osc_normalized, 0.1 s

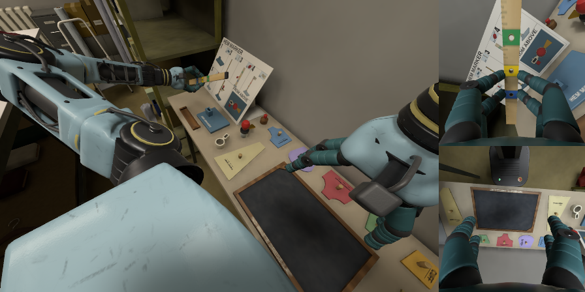R 284 24 340, 0 0 -100, 0 100 0, 112, tips 19 -66 131, 19 66 131, -19 66 131, -19 -66 131. L 379 623 213, 93 -6 -35, -34 -47 -81, 15, tips 19 15 130, 19 -17 131, -19 -17 131, -19 15 130. Base. Camera 94 63 562, 34 49 -80, 82 -58 0

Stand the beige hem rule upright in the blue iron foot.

[0.000, 0.000, 0.000, 0.000, 0.000, 0.000, -1.00, 0.000, 0.000, 0.000, 0.000, 0.000, 0.000, 0.000, 0.000, 0.000, 0.000, 0.000, 0.000, 0.026, -0.018, -0.019, -0.244, -0.077, 0.058, 1.00, 0.000, 0.000, 0.000, 0.000, 0.000, 0.000, 0.000, 0.000, 0.000, 0.000, 0.000, 0.000, 0.000, 0.000, 0.000]
